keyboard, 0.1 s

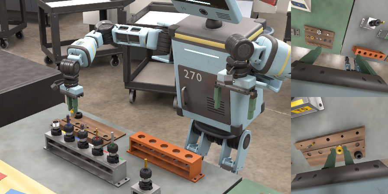R -336 907 1933, 0 100 1, -76 0 65, 24. L 284 620 1320, 0 100 1, -76 0 65, 110. Base. Camera 1021, 0 40 92, 100 0 0

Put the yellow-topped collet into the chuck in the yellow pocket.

R> a5 r10 s20 x24
